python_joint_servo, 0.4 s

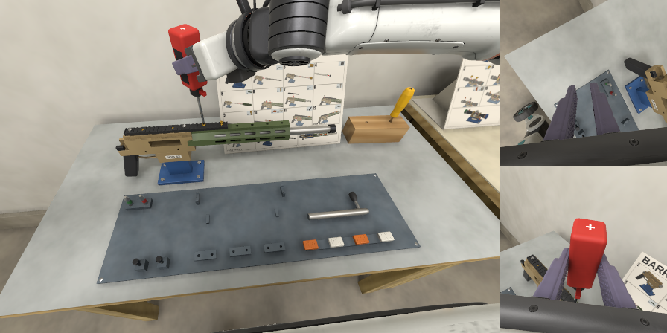R joints 104 29 -96 108 48 -42 -117, 577 66 1151, 68 59 -43, 66 -75 1, 42. L joints 107 97 -83 131 94 -95 -76, 350 399 1065, 31 0 -95, 89 -34 30, 22. Torso joints 381. Base. Head -6 51. Camera 144 -8 1344, 63 -6 -77, -10 -99 0
right.servo_j([1.821, 0.512, -1.676, 1.893, 0.831, -0.738, -2.034])
right.gripper.move(0.042)
left.servo_j([1.874, 1.686, -1.441, 2.279, 1.649, -1.656, -1.325])
left.gripper.move(0.022)
torso.move(0.381)
base.move(0.000, 0.000, 0.000)
head.move(-0.103, 0.888)

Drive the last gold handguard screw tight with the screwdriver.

right.servo_j([1.836, 0.518, -1.686, 1.878, 0.895, -0.712, -2.080])
right.gripper.move(0.032)
left.servo_j([1.875, 1.686, -1.440, 2.279, 1.650, -1.658, -1.325])
